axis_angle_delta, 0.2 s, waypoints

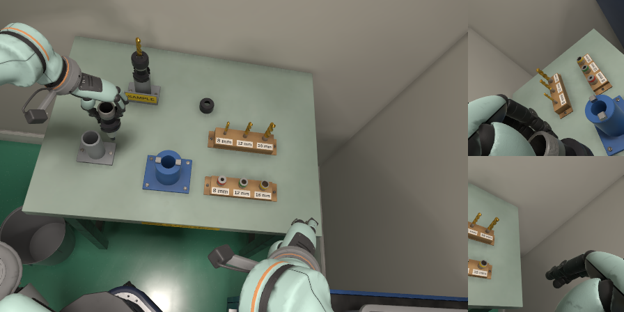R 424 -73 356, 0 0 -100, 100 0 0, 81, tips 13 -10 103, 18 89 104, 3 90 105. L 420 341 244, 0 0 -100, -84 54 0, 22, tips 12 -22 104, 18 -56 105, 3 -56 105. Base. Camera 250 -2 875, 41 14 -90, 66 -73 18

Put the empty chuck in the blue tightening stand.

right position: -0.1 0.0 0.0; rotation: 0.97 0.23 0.10 0.1
left position: 1.6 -3.2 0.5; rotation: -0.01 0.01 -1.00 8.5; gripper: 0.7; thumb: 0.1 -1.8 -0.6; index: -0.1 1.2 -0.4; middle: 0.0 0.7 -0.2
base: 0.0 0.0 0.0
